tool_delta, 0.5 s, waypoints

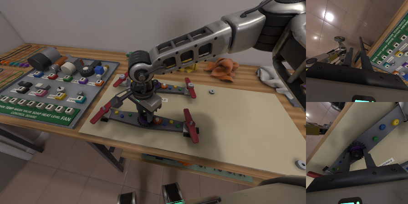R -29 369 251, 0 100 0, -75 0 67, 38. L -467 255 107, 0 100 0, -7 0 100, 24. Base. Head -10 49. Camera 1269, 0 76 65, 100 0 0

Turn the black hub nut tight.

R500500500500500378500 L500500500 B500500500 E500500
